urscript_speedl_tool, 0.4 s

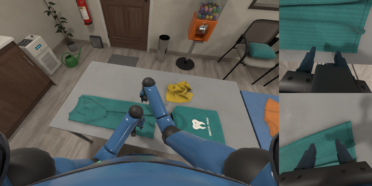R 54 757 432, 0 100 0, 93 0 -36, 52. L -18 758 244, 0 100 0, 94 0 -34, 52. Base. Head 0 56. Camera 1631, 0 83 56, 100 0 0

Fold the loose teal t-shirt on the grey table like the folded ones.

speedl(in_tool([0.000, 0.000, 0.000, 0.00, 0.00, 0.00]), a=5) # right
rq_move(115) # right
speedl(in_tool([0.000, 0.000, 0.000, 0.00, 0.00, 0.00]), a=5) # left
rq_move(113) # left
set_base([-0.037, -0.215, 0.222])
set_head([0.00, 0.00])
